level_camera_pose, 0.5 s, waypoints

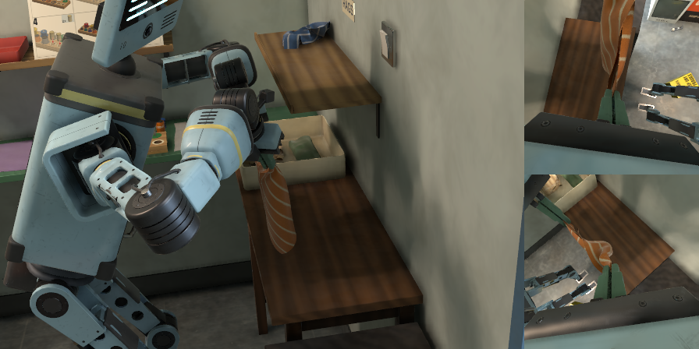R -38 667 1377, 25 84 49, 92 -5 -38, 3. L -72 744 1580, 22 89 -41, -97 18 -14, 2. Base. Camera 994, -3 45 89, 100 8 0
R491667594525584549592495462003 L482686645522589459403518486002 B500500500

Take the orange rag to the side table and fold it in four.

R488673593515591539599487492005 L480681647526594476404523487000
